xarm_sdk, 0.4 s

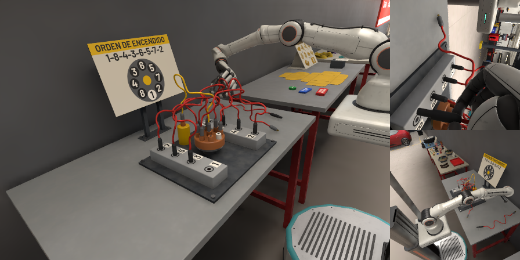R 693 158 985, 7 83 -56, -100 3 -7, 0, tips 24 51 153, 26 81 156, 9 64 89, -14 61 79, -31 60 72. Base. Camera 40 1052 1328, 61 -67 -43, -76 -65 -7
arm.set_servo_cartesian([693.3, 158.2, 985.5, -172.8, 55.9, -86.0])
arm.set_gripper_position(1)
arm.move_thumb(23.6, 50.9, 152.5)
arm.move_index(26.1, 80.5, 156.3)
arm.move_middle(9.0, 64.2, 89.0)
arm.move_ring(-14.1, 61.1, 79.1)
arm.move_little(-31.3, 59.6, 72.4)
base.move(0.0, 0.0, 0.0)

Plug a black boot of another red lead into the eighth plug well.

arm.set_servo_cartesian([685.8, 238.1, 981.6, -196.1, 65.6, -115.1])
arm.set_gripper_position(0)
arm.move_thumb(28.6, 77.9, 138.5)
arm.move_index(31.6, 53.6, 138.5)
arm.move_middle(9.0, 63.5, 88.7)
arm.move_ring(-14.3, 61.5, 78.7)
arm.move_little(-30.4, 58.8, 72.4)
